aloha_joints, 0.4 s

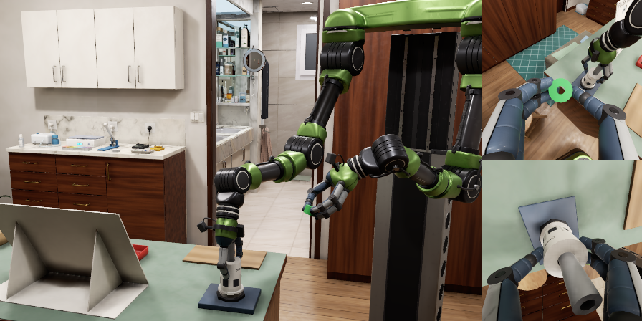R joints 4 31 59 12 -65 154, 672 -251 900, -20 -7 -98, -92 -33 21, 50, tips 0 -34 145, 12 33 147, -12 34 147. L joints -18 7 110 48 -76 67, 594 -50 1081, 70 -35 -62, -45 -89 0, 24, tips 0 21 145, 12 -20 146, -12 -20 146. Torso joints 727. Base. Camera 1543 442 1399, -78 -59 -18, -60 80 1
[-0.321, 0.121, 1.912, 0.840, -1.326, 1.178, 0.19, 0.000, 0.021, 0.145, 0.012, -0.020, 0.146, -0.012, -0.020, 0.146, 0.065, 0.546, 1.038, 0.209, -1.140, 2.692, 0.40, 0.000, -0.034, 0.145, 0.012, 0.033, 0.147, -0.012, 0.034, 0.147, 0.727, 0.000, 0.000, 0.000]

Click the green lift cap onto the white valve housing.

[-0.321, 0.121, 1.912, 0.839, -1.326, 1.178, 0.07, 0.000, -0.004, 0.134, 0.012, 0.003, 0.137, -0.012, 0.004, 0.135, 0.060, 0.543, 1.058, 0.176, -1.150, 2.748, 0.46, 0.000, -0.038, 0.145, 0.012, 0.038, 0.147, -0.012, 0.039, 0.147, 0.727, 0.000, 0.000, 0.000]
